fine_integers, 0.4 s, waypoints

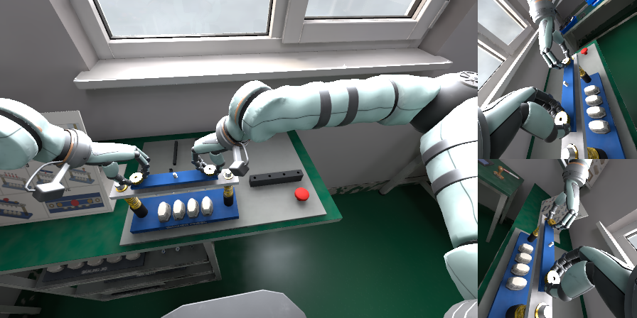R 421 3 204, 0 -1 -100, 52 85 -1, 19, tips 13 24 104, 20 56 105, 6 57 105. L 421 169 204, -1 0 -100, -59 81 1, 19, tips 14 -24 104, 20 -56 105, 5 -56 105. Base. Head -9 41. Camera 149 -12 550, 64 -12 -76, -16 -99 2
42144,285,20400,-8547,-30216,144,1914,1265,2443,10415,1976,5569,10480,558,5665,10504,42136,16901,20442,9667,-29843,-99,1926,1393,-2439,10393,1973,-5619,10509,481,-5632,10490,0,0,0,-1607,7150

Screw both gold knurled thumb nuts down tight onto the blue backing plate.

42307,387,20445,-19891,-24360,80,468,1433,3623,10094,1884,5108,10365,520,4970,10285,42213,16823,20368,-3470,-31216,-95,452,1291,-3514,10102,1875,-5042,10385,484,-5132,10296,11,-1,0,-1605,7149
